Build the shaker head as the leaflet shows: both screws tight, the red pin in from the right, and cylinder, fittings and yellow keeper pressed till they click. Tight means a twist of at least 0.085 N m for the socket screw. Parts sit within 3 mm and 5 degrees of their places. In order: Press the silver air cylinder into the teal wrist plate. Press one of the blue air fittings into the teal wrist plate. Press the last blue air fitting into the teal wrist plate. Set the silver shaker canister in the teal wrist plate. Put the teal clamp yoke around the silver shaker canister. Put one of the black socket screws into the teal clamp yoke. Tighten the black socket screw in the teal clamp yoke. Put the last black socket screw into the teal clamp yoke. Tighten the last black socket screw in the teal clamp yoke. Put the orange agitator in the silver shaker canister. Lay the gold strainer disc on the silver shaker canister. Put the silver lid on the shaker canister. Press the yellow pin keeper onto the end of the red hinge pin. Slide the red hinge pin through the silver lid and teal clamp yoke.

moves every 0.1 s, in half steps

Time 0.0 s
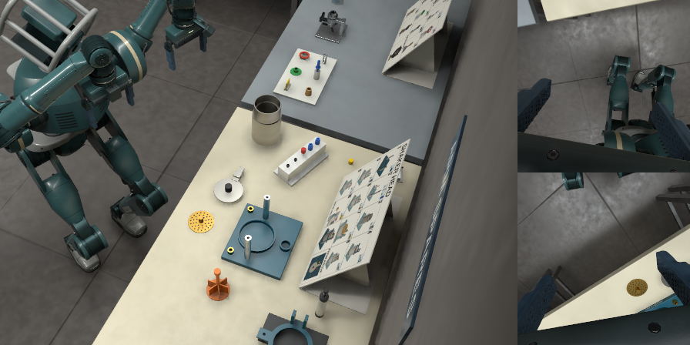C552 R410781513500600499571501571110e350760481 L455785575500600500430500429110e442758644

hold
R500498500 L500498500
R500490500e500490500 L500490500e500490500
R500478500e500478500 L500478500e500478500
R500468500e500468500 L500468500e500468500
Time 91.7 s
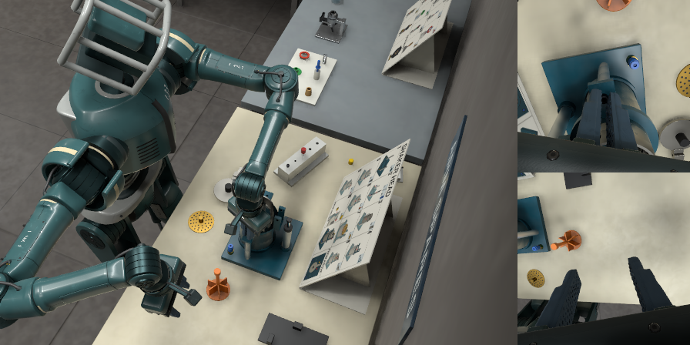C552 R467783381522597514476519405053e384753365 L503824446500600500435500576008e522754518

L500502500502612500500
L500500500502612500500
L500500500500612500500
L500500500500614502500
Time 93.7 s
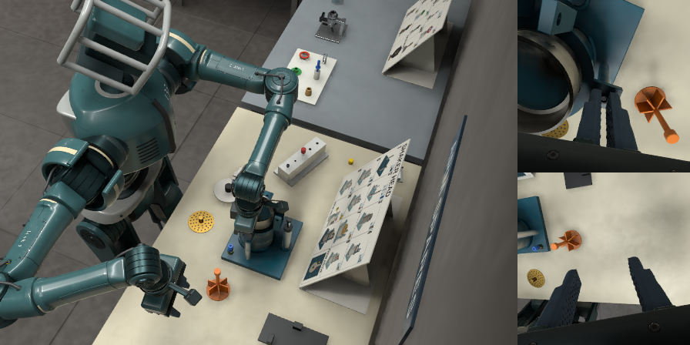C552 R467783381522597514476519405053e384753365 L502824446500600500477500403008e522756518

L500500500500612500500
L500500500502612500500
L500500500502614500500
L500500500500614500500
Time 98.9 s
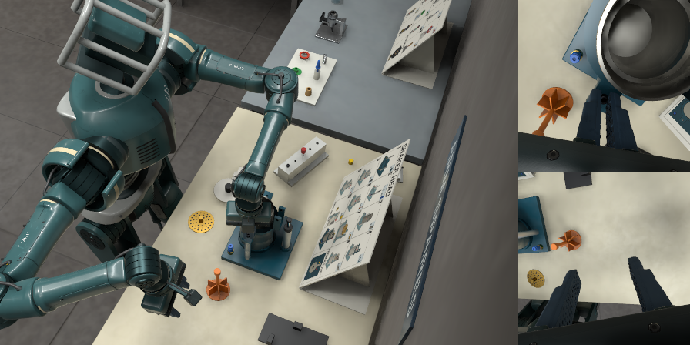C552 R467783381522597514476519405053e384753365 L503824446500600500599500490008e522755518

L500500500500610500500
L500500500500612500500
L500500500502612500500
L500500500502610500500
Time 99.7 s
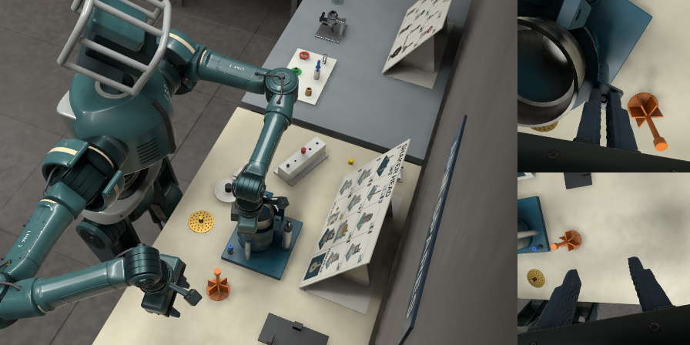C552 R467783381522597514476519405053e384753365 L503824446499600499483499401008e522757518

L500498500500612500500
L500498500500612500500
L500498500500604500500e498492496
L500498500500566500500
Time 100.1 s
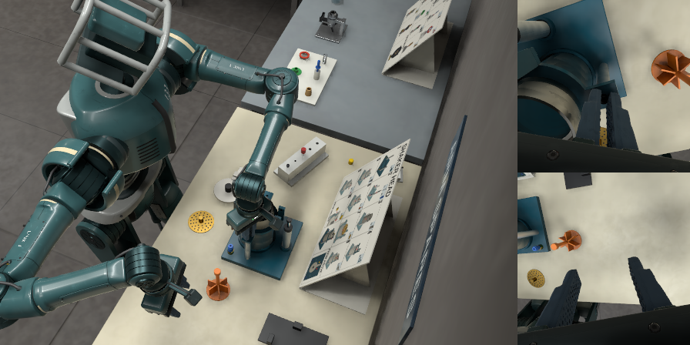C552 R467783381522597514476519405053e384753365 L503824446499600500420499440008e522756518

L500500500500526500500
hold
hold
L500500500500500500515
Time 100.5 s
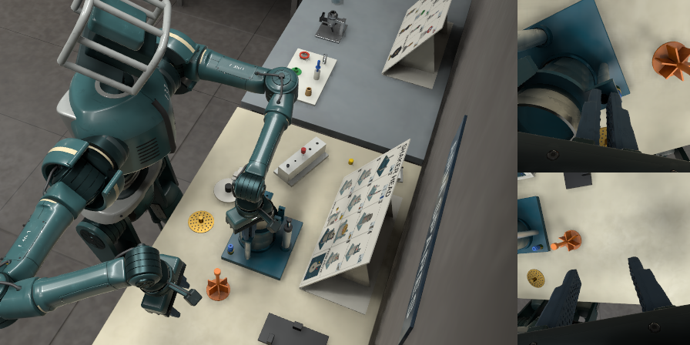C552 R467783381522597514476519405053e384753365 L503824446499600500417499444008e522756518

L500500500500500500506
hold
hold
L500496500
L500476500
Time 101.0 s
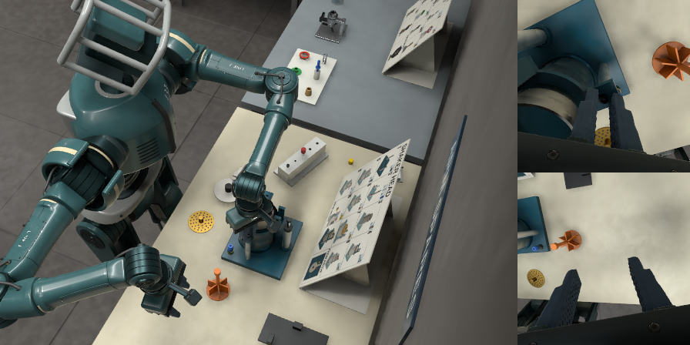C552 R467783381522597514476519405053e384753365 L503824446499600500417499444014e522756518

L500456500
L500446502
L500450502
L500468500
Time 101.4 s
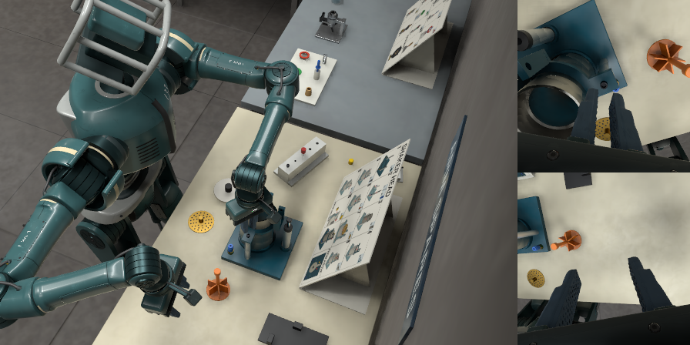C552 R467783381522597514476519405053e384753365 L503813446499600499417499444014e522751519

hold
hold
hold
L506492519500484500520
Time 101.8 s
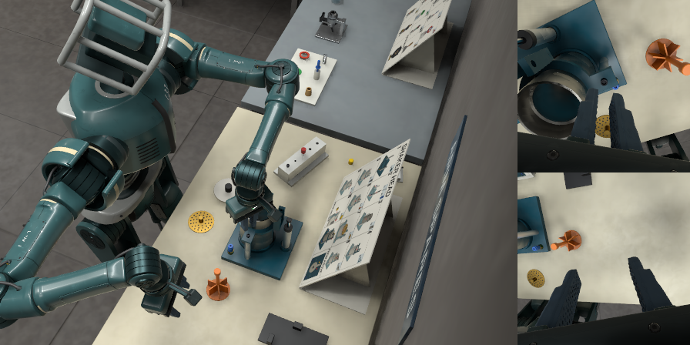C552 R467783381522597514476519405053e384753365 L503812447499600500418499443016e522750519

L514482538500468500500
L519478546500460500500
L519478546500460500500
L519482546500462500500
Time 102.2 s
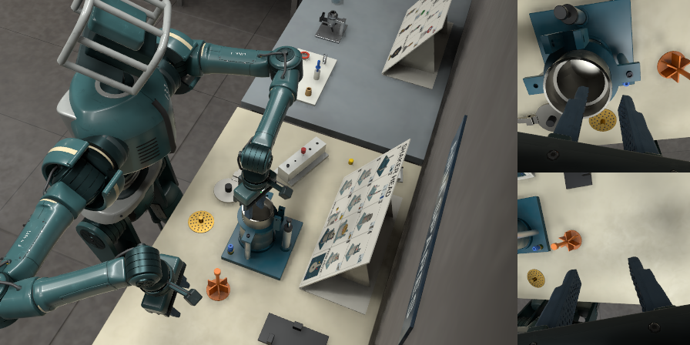C552 R467783381522597514476519405053e384753365 L507807456500600499437499422034e524747528

L519486546502462500500
L519492548502462500500
L519496548500462500500
L519502548500462500500
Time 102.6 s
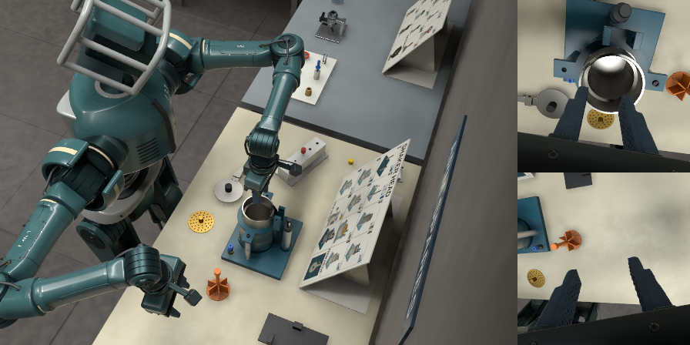C552 R467783381522597514476519405053e384753365 L511806467500600499462499408034e526746539

L519506548500462500500
L519508548500462500500
L518508550500462500500
L520508551500462500500
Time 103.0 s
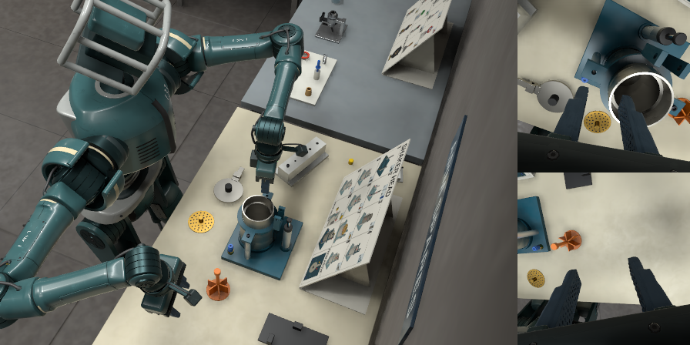C552 R467783381522597514476519405053e384753365 L515807477500600499490499401034e526746551

L521508549502462500500
L519506548502462500500
L519506548500460500500e490496551
L521506549500460500500
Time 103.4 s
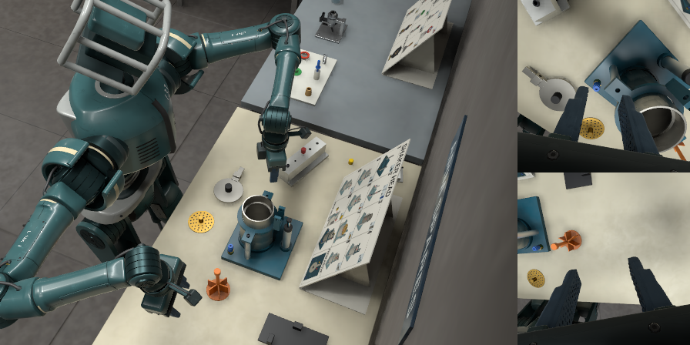C552 R467783381522597514476519405053e384753365 L519809487500600499515499401034e524747562

L520508551500462500500
L519508548500462500500
L519508548500462500500
L519508548500462500500
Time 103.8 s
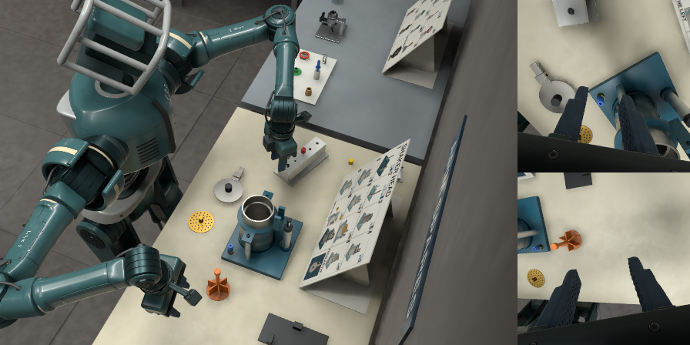C552 R467783381522597514476519405053e384753365 L523811499500600499546499411034e521748573

L519512546500462500500
L517518542500462500500
L516526538500462500500
L514532534500462500500
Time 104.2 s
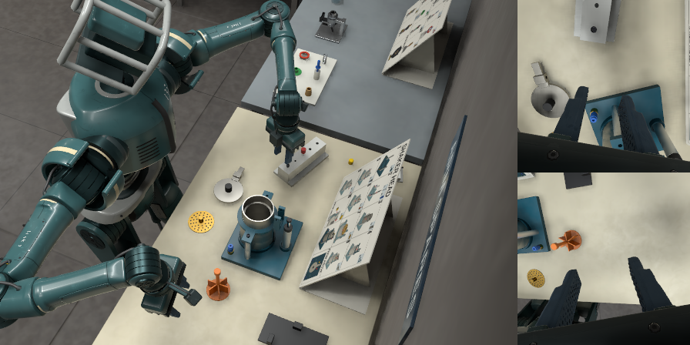C552 R467783381522597514476519405053e384753365 L527815508500600499569499428034e517750581

L513538532500462500500
L513542530500462500500
L511544529500462500500e490510517
L511542529500462500500
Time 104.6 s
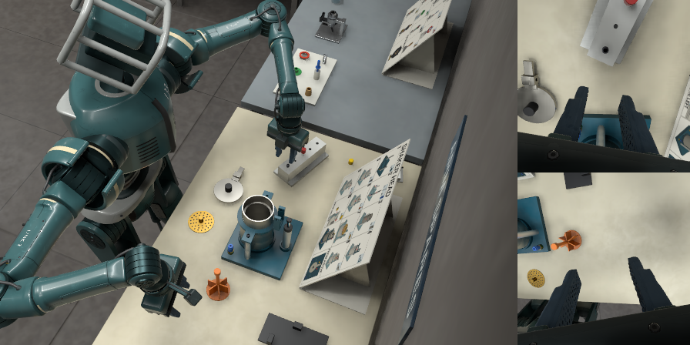C552 R467783381522597514476519405053e383752365 L529823513500600499585499448034e515754586

L513542530500462500500
L513544530500462500500
L511540527500464500500
L506524517500478500500
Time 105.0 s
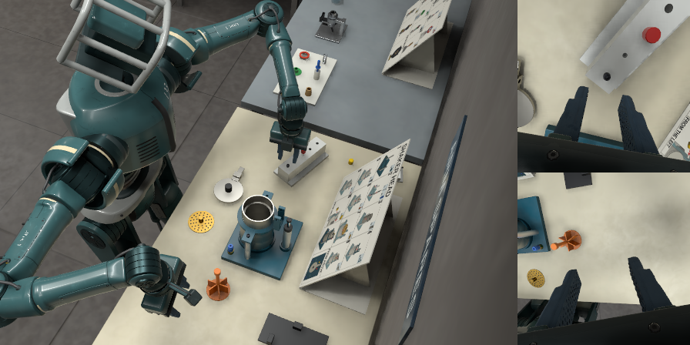C552 R467783381522597514476519405053e383752365 L532832520500600500596500473034e512757590

L501508506500492500500
L500500500
hold
L502502498
L502518496504500498500
